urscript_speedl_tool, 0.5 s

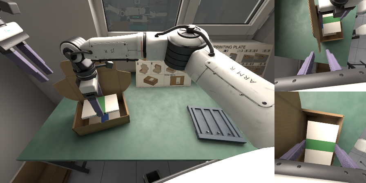R -180 362 285, 1 100 -1, 28 -1 -96, 107. L -372 214 318, 16 98 6, 28 2 -96, 45. Base. Head -16 44. Camera 1205, 0 69 72, 100 0 0

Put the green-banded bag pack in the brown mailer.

speedl(in_tool([-0.005, 0.000, 0.000, 0.00, 0.00, 0.00]), a=5) # right
rq_move(60) # right
speedl(in_tool([0.000, 0.000, 0.000, 0.00, 0.00, 0.00]), a=5) # left
rq_move(166) # left
set_base([0.000, 0.000, 0.000])
set_head([0.00, 0.00])
